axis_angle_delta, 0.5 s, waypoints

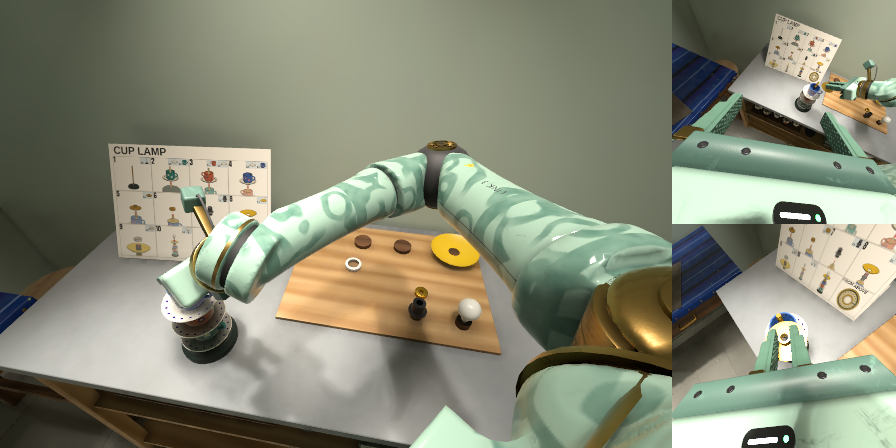R 513 -74 245, 75 18 -64, 24 -97 0, 17. L 386 279 468, 70 -47 -53, -56 -83 1, 110. Base. Head -39 40. Camera 135 -53 598, 59 -48 -64, -63 -78 0

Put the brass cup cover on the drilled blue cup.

right position: 1.2 1.0 -0.2; rotation: 0.87 0.49 0.02 0.5; gripper: 0.0
left position: -0.1 -0.1 0.1; rotation: -0.25 -0.78 -0.58 0.1
base: 0.0 0.0 0.0
